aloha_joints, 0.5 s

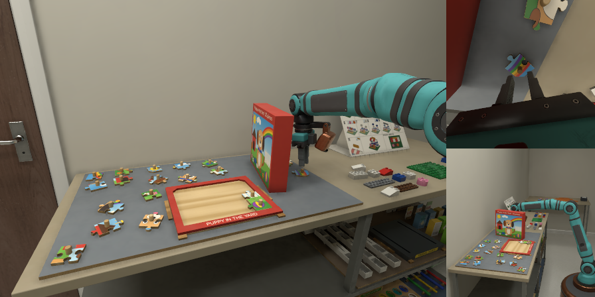R joints -10 16 83 -5 85 141, 795 110 63, -8 -10 -99, 76 -64 0, 28. Camera -70 429 400, 95 0 -31, 0 -100 1
[-0.174, 0.286, 1.456, -0.084, 1.489, 2.457, 0.26]

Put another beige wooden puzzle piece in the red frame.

[-0.173, 0.291, 1.487, -0.084, 1.452, 2.456, 0.26]
